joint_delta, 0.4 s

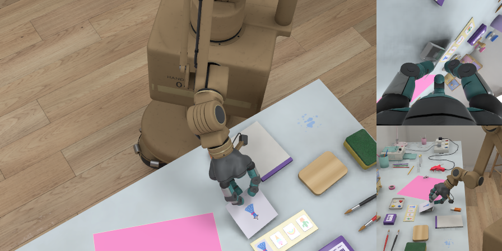R joints -6 36 161 35 59 -53, 548 162 66, 46 54 -71, 46 54 70, 24, tips 0 -22 119, 19 11 120, -19 11 120. Torso joints 9. Camera 1127 117 1360, -49 -8 -87, -21 98 3

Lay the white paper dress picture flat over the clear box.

R559347413527535445510t500494500i506503500m495503500
